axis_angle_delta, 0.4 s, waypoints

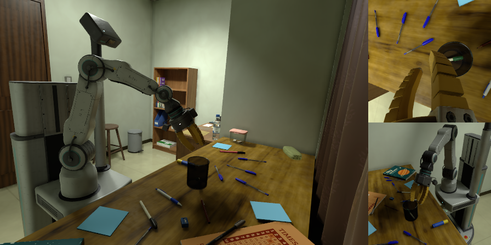R 437 286 149, 46 35 -82, 45 -89 -12, 32. Camera 814 -390 403, -54 82 -21, 83 56 5

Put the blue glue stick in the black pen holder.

position: -5.0 5.0 -3.5; rotation: -0.30 0.82 -0.48 28.9; gripper: 4.9
